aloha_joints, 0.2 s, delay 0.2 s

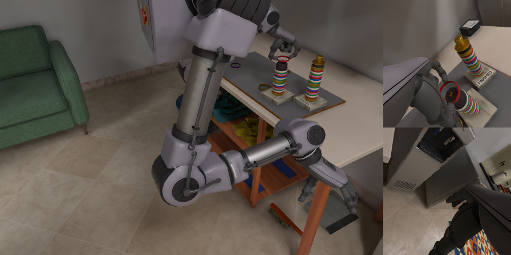R joints -28 12 126 157 72 -147, 299 -289 700, -8 -23 -97, 89 -46 4, 96, tips 15 -12 123, 26 105 124, 5 106 125, -16 106 122, -40 102 103. L joints 2 1 124 0 -88 1, 457 272 842, 0 0 -100, -100 -1 0, 28, tips 16 -17 109, 24 -75 110, 5 -44 67, -12 -41 60, -27 -39 54. Torso joints 402. Base. Camera -166 -732 1363, 19 78 -59, 96 -27 -4
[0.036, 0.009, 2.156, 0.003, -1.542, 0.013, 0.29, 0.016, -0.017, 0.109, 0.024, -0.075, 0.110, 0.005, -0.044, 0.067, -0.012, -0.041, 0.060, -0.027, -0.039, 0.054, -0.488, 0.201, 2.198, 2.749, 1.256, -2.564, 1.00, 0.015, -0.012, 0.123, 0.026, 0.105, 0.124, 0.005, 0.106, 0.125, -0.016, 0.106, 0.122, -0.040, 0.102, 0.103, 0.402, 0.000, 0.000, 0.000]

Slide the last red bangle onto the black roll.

[0.024, 0.012, 2.143, 0.007, -1.519, 0.014, 0.14, 0.016, -0.020, 0.108, 0.024, -0.073, 0.109, 0.005, -0.044, 0.067, -0.011, -0.040, 0.060, -0.027, -0.038, 0.055, -0.488, 0.203, 2.198, 2.751, 1.256, -2.563, 1.00, 0.015, -0.012, 0.123, 0.026, 0.105, 0.124, 0.005, 0.106, 0.125, -0.016, 0.106, 0.122, -0.040, 0.102, 0.103, 0.402, 0.000, 0.000, 0.000]
